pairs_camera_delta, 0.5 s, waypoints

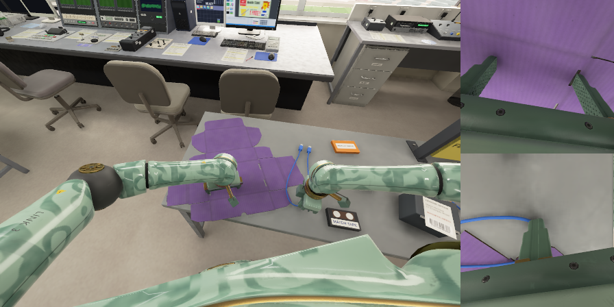R 270 193 619, 1 62 79, -32 75 -58, 0. L -28 140 659, -3 45 89, -98 15 -11, 109. Base. Head -11 53. Camera 626, 0 -61 -80

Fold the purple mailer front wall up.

R: position x=+0 y=+0 z=+2 rotation rx=+0.1 ry=+0.1 rz=+0.0 | L: position x=-21 y=+10 z=+1 rotation rx=-0.4 ry=-0.4 rz=+0.3 grip=+1 | base forward=+0 left=+0 turn_left=+0.0
